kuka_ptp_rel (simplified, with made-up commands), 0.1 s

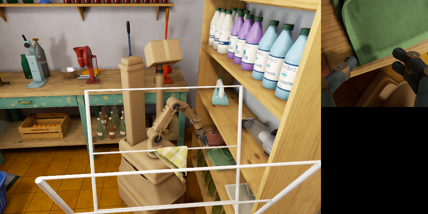R joints -72 25 115 -53 32 152, 240 318 504, 41 21 -89, 62 -77 11, 43, tips 0 -29 122, 10 28 123, -10 28 123. Torso joints 10. Camera 903 -681 1453, -66 57 -48, 65 76 0

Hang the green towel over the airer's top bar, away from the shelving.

PTP_REL {A1 0.36, A2 2.17, A3 -2.70, A4 2.18, A5 1.04, A6 -2.68}
GRIP(43.6)
